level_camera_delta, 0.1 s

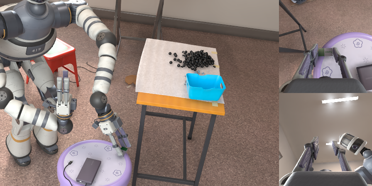R -204 795 1268, 0 -100 0, 0 0 100, 42. L 40 1085 1230, 48 85 -20, -39 0 -92, 45. Camera 1552, 6 55 83, 99 -10 0

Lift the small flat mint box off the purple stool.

R500500500500500500501 L499485500500500500492
